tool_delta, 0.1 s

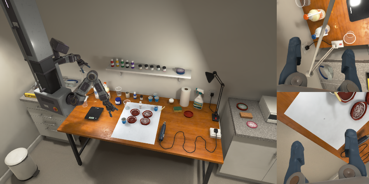R -283 1195 1326, 28 94 19, 62 -33 71, 72. L -602 935 1748, 30 92 25, -68 39 -62, 72. Base. Camera 1482, -2 58 81, 100 4 0

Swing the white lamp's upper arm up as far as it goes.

R500500500500500500500 L500501520500500500489
